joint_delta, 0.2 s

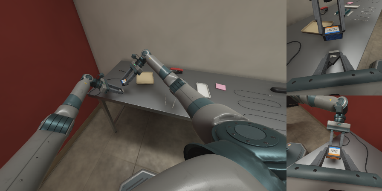R joints 60 31 -34 65 -87 91 -65, 749 -209 970, 5 74 -67, 100 -6 0, 60. L joints 64 -4 -43 38 -97 74 -70, 760 -158 883, -6 -77 -64, -100 7 0, 46. Torso joints 703. Camera 129 -42 1431, 62 -34 -71, -48 -88 0

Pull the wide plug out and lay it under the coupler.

R500500500499500500500490 L498500499499499497499490
